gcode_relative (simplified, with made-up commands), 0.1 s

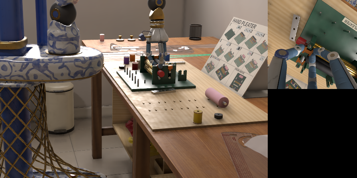R 462 -106 905, 5 -14 -99, -23 96 -15, 18, tips 0 -31 149, 9 5 147, -9 5 147. Base. Camera 325 -1908 1338, 2 96 -29, 100 -2 2

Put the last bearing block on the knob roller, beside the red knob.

G91 G1 X-0.1 Y-0.3 Z-0.5 A2.1 B0.5 C0.0 S3.5
